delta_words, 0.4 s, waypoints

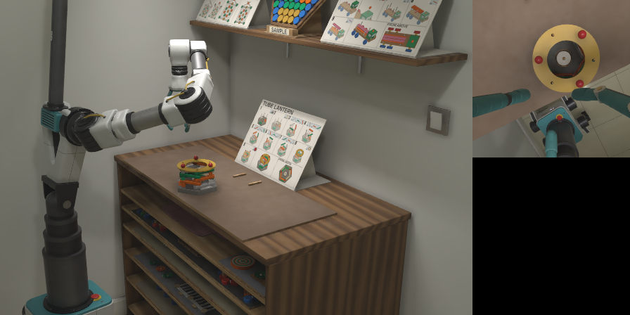R -209 618 2218, 0 100 0, -41 0 -91, 61, tips 0 -37 199, 32 18 200, -32 18 199. Base. Camera 863, 0 32 95, 100 0 0

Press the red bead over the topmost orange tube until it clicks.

done
